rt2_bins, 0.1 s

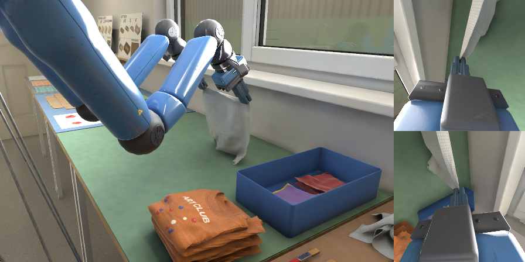R 645 -34 1010, 59 0 -81, 81 0 59, 2. L 646 193 1015, 60 0 -80, -80 1 -60, 2. Base. Camera 38 -713 1209, 52 80 -32, 84 -54 0

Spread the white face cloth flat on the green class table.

0 128 127 136 126 123 128 248 128 128 136 127 124 128 253 128 128 128
